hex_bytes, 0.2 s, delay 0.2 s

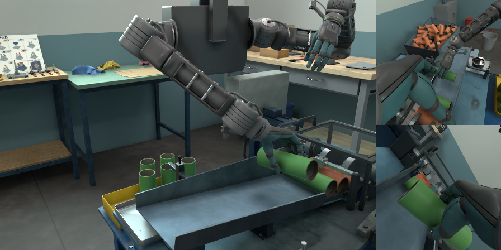R 278 418 852, 39 91 -12, 74 -23 63, 53, tips 17 12 124, 21 80 125, 3 80 125, -13 80 122. L 394 160 1069, -39 91 12, 21 -4 98, 96, tips 15 12 123, 21 -106 124, 4 -106 125, -13 -107 122. Base. Camera 739, 0 33 94, 100 1 0

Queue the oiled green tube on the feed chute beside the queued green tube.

86382493885983B8219AA7F37FA7FF800800800800800800800800800800800800800800800000800800800800800800800800800800800800800800800
